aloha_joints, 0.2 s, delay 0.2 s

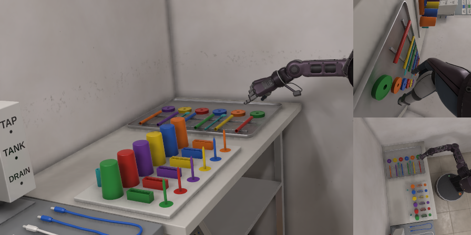R joints 118 117 -118 99 84 -30 -70, 368 -593 75, 43 -63 -65, 83 56 0, 44, tips 13 0 106, 13 78 107, 5 37 61, -9 34 55, -18 33 49. Torso joints 569. Base. Camera 372 1144 555, 16 -94 -29, -99 -14 -9
[2.062, 2.043, -2.067, 1.731, 1.461, -0.530, -1.229, 0.55, 0.013, 0.000, 0.106, 0.013, 0.078, 0.107, 0.005, 0.037, 0.061, -0.009, 0.034, 0.055, -0.018, 0.033, 0.049, 0.569, 0.000, 0.000, 0.000]

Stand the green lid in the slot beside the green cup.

[2.083, 2.042, -2.181, 1.622, 1.574, -0.438, -1.364, 0.37, 0.013, 0.011, 0.107, 0.013, 0.070, 0.108, 0.005, 0.037, 0.058, -0.009, 0.034, 0.053, -0.017, 0.033, 0.047, 0.569, 0.000, 0.000, 0.000]
